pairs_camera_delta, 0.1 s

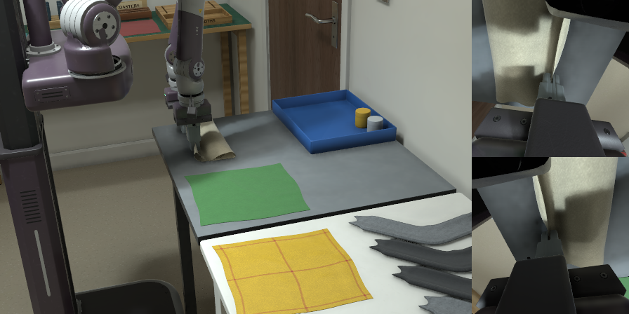R -112 -32 1799, 4 90 44, 96 -15 22, 2. L -145 -84 1916, 5 90 43, -97 16 -21, 2. Base. Camera 766, -5 -90 -43

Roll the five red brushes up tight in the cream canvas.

R: position x=+4 y=+1 z=+2 rotation rx=-0.2 ry=+0.3 rz=-0.6 grip=-1 | L: position x=+4 y=+0 z=+1 grip=-2
